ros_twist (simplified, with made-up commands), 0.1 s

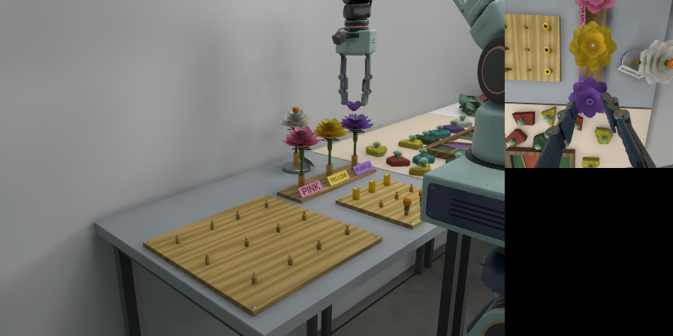R 569 -290 219, -1 0 -100, 95 31 -1, 45. Base. Camera -254 817 475, 71 -62 -32, -67 -75 -4

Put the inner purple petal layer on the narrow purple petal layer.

twist: {linear: {x: 0.001, y: -0.053, z: -0.018}, angular: {x: 0.00, y: 0.00, z: 0.00}}
gripper: {position: 0.041}
cmd_vel: {linear: {x: 0.000, y: 0.000}, angular: {z: 0.00}}
